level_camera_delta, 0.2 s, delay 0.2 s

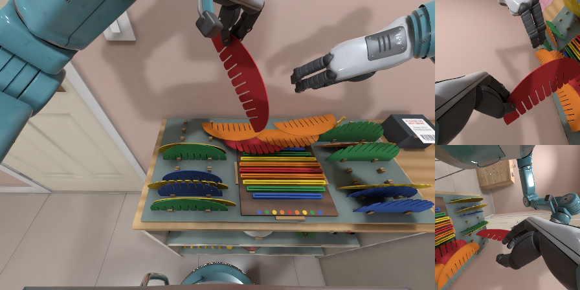R 180 198 303, -24 79 57, -96 -11 -25, 24, tips 15 27 125, 21 66 125, 4 66 125. L 25 146 384, -17 86 48, -86 11 -50, 0, tips 15 -41 124, 21 -54 125, 5 -53 125. Base. Head 0 52. Camera 525, 0 79 61, 100 0 0

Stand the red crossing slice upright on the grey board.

R444473490517471493499t500500500i500500500m500500500 L500500501500500500500t500493498i500506498m499503499 E499500
